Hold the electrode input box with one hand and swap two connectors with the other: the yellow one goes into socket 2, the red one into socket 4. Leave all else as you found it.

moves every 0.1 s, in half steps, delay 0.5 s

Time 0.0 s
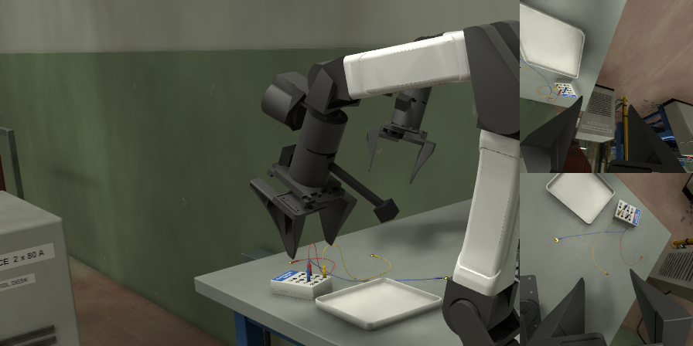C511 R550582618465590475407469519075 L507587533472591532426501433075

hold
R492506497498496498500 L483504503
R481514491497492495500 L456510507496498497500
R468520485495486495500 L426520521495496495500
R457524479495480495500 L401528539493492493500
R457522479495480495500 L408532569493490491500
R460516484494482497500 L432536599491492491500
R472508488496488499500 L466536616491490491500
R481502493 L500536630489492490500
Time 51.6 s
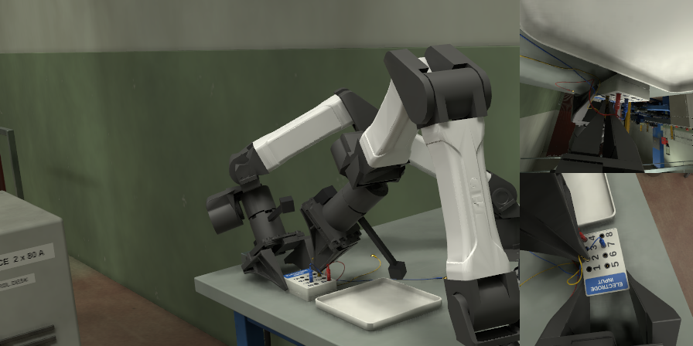C511 R505619592528583451412503453060 L511614588443567548436500423004

R508502503 L505470491498500500500
R508494503 L512442486
R508482503 L521412481
R507460509505494507500 L536394475
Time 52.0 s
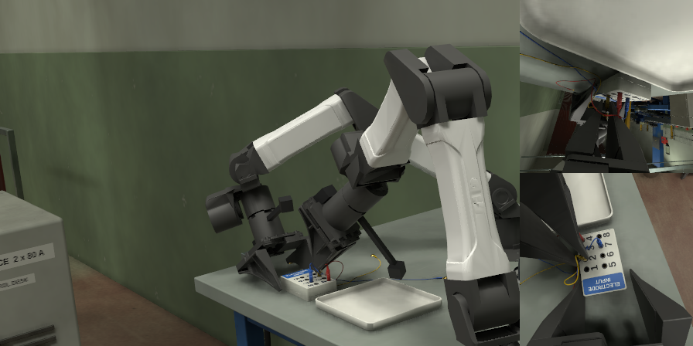C511 R504619592527582450411501454074 L510613588443566548436500423012

R503438521505492517500 L550390467
R500418538508488530500 L550406463
R501410557509484536500 L544426466
R505414574512482538500 L526452476
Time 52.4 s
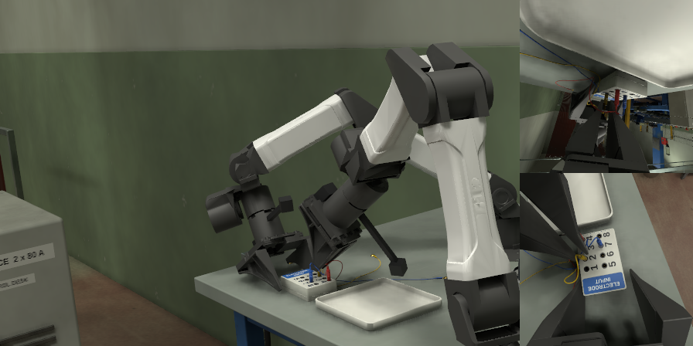C511 R505619592528582450411502454075 L512610586443568547436499424012

R508424578513482534500
R512438569514484528500
R512452552511488522500
R511466534508492513500
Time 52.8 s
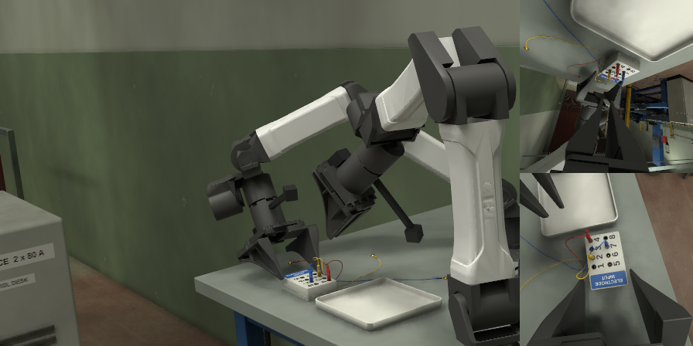C511 R505611596522586454414495450075 L519594581443567548435499424012

hold
hold
hold
hold
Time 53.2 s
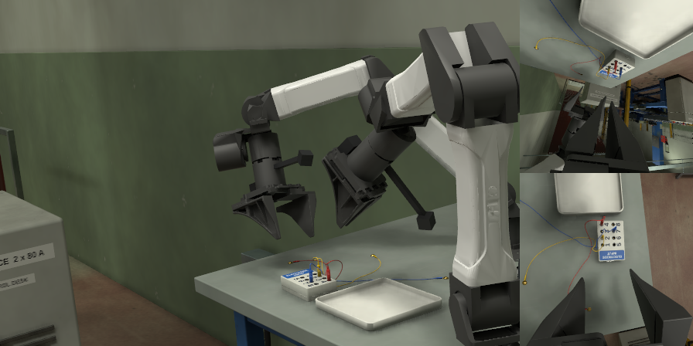C511 R505599607508592461421482441075 L522592578444568547435499424012

hold
hold
hold
hold
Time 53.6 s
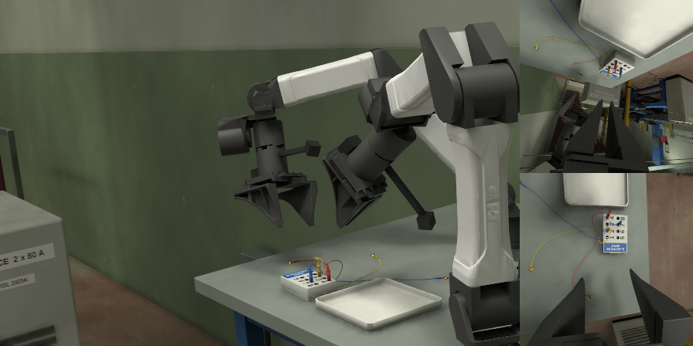C511 R506597610506593463423480439075 L522592578444568547435499424012

hold
hold
hold
hold
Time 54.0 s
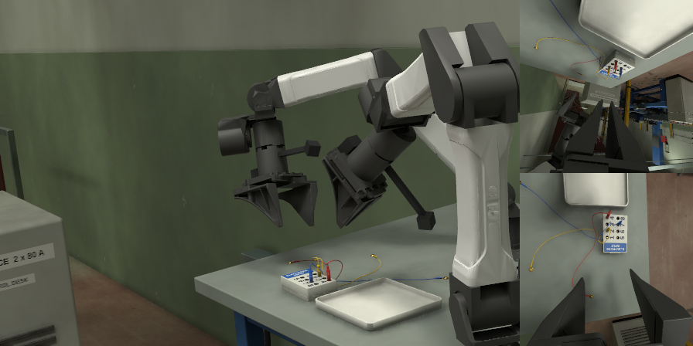C511 R506597610506593463423480439075 L522592578444568547435499424012

hold
hold
